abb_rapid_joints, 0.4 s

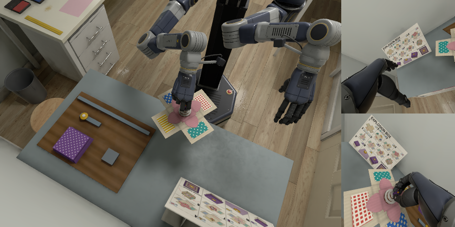R joints 15 75 -49 86 35 -99 39, 591 -69 275, 9 0 -100, 99 8 9, 3, tips 15 39 124, 24 57 125, 5 58 125, -10 43 56, -22 41 51. L joints -33 101 54 83 -68 -102 -43, 553 234 382, 0 0 -100, -100 0 0, 96, tips 15 12 123, 21 -106 124, 4 -106 125, -13 -107 122, -28 -104 102. Torso joints 546. Base. Camera 989 -15 1020, -42 -12 -90, -29 96 1
T_ROB_R: MoveAbsJ [15.0,75.4,-48.5,86.2,34.8,-98.6,39.3], vmax, fine, tool0;
T_ROB_R: g_MoveTo 3.5;
T_ROB_R: Set_thumb [14.7,38.9,123.9];
T_ROB_R: Set_index [24.1,56.7,125.3];
T_ROB_R: Set_middle [5.4,58.0,124.8];
T_ROB_R: Set_ring [-10.5,43.0,55.8];
T_ROB_R: Set_little [-21.9,41.5,51.2];
T_ROB_L: MoveAbsJ [-32.9,101.3,54.3,82.7,-67.9,-101.7,-43.2], vmax, fine, tool0;
T_ROB_L: g_MoveTo 96.0;
T_ROB_L: Set_thumb [15.1,12.0,123.1];
T_ROB_L: Set_index [21.1,-105.7,124.2];
T_ROB_L: Set_middle [4.0,-106.2,125.3];
T_ROB_L: Set_ring [-12.5,-106.9,121.5];
T_ROB_L: Set_little [-28.1,-104.4,102.2];
Set_torso [546.4];
Set_base [0.0,0.0,0.0];

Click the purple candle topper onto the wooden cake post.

T_ROB_R: MoveAbsJ [15.0,75.3,-48.6,85.2,34.8,-97.9,38.8], vmax, fine, tool0;
T_ROB_R: g_MoveTo 0.0;
T_ROB_R: Set_thumb [17.0,56.6,117.1];
T_ROB_R: Set_index [21.9,47.6,121.8];
T_ROB_R: Set_middle [5.4,50.0,121.4];
T_ROB_R: Set_ring [-10.2,42.7,55.7];
T_ROB_R: Set_little [-21.4,41.4,51.2];
T_ROB_L: MoveAbsJ [-32.7,101.1,54.7,81.7,-67.7,-101.2,-42.6], vmax, fine, tool0;
Set_base [-36.9,23.6,-2.9];
